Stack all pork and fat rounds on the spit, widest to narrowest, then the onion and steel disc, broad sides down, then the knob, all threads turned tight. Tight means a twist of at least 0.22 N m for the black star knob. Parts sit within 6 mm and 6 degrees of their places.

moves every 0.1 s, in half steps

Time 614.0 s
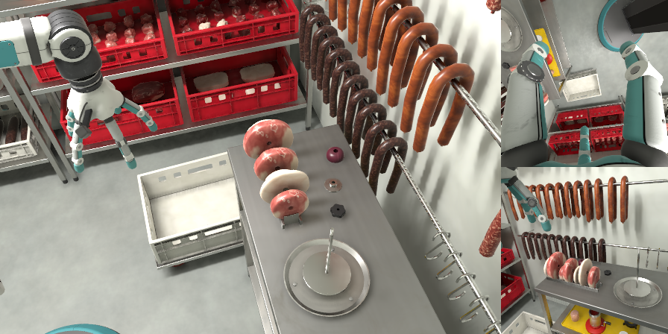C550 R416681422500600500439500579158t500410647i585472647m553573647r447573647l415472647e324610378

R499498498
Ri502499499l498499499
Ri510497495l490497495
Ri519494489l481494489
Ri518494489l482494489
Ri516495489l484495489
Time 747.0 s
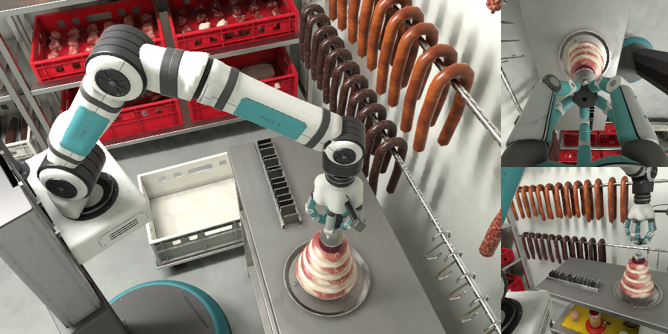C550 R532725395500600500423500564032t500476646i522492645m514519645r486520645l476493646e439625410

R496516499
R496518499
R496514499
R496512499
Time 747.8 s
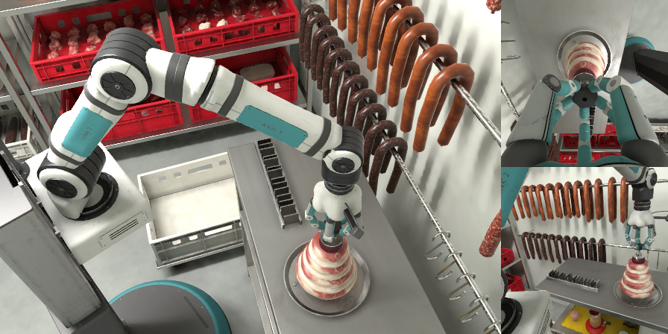C550 R532731395500600500423500564032t500476646i522493645m514519645r486520645l476493646e441626410

Rt500519489i477507486m485479485r514479485l527504484
Rt500515492i483505491m488484490r511484490l522502489
R496502501
R496508499
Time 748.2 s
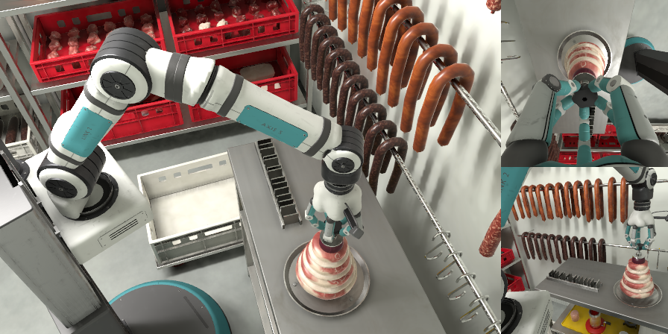C550 R532731395500600500423500564033t500475646i523492645m514519646r485519645l476492646e441626410

R498512499l522503488
R498512499500502500500
R498506499500516500500
R496500499501532498500
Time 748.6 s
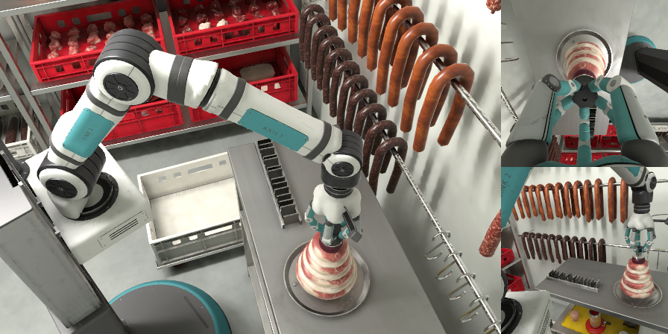C550 R532733395500600500426500567033t500475646i523492645m514520646r486520645l477492646e442627410

R498498499501552498500t500518490i479506488m487481486r513481487l525504486
R498498499500568500500t500517491i481505490m488482488r512483489l523503487
R498498499500586500500t500516492i482505491m488483489r511484490l522503488
R498498499500600500500
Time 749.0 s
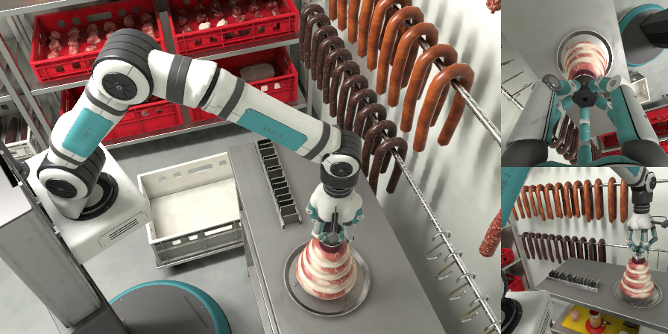C550 R532733395500600500466500594033t500475646i523492645m514519646r486520645l477492646e441626410

R498498499500606500500t500518490i479506488m486481487r513481487l525503486
R498498499500608500500t500522488i475508485m484478484r515478484l529505483
R498498499502608501500t500523487i473508483m483477482r516477483l530505481
R498498499502606501500
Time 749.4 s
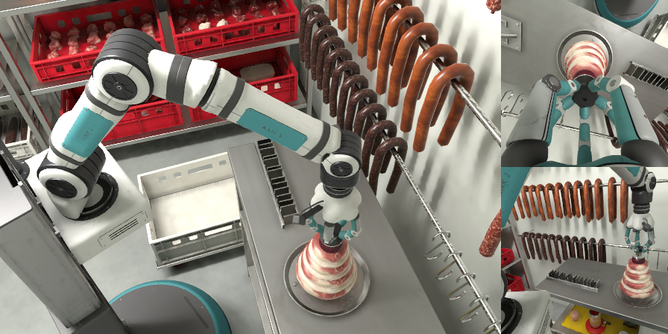C550 R532734395500600500544500590032t500475646i523492645m514519646r486519645l477492646e441626410

R498498499500606500500
R498498499500606500500
R498498499500580500500
R498498499500538500500
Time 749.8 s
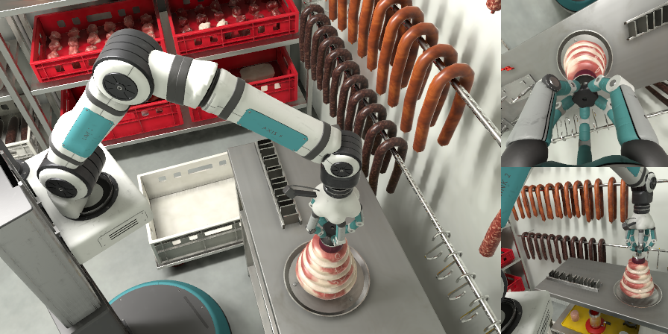C550 R532734395499600500592501539032t500475646i523492645m514519645r486519645l477492645e442627410

hold
hold
R494498500501500498500t500516491i481507489m487484489r511483489l522504488
R489498503t500505498i494502497m496495497r503495497l507501497
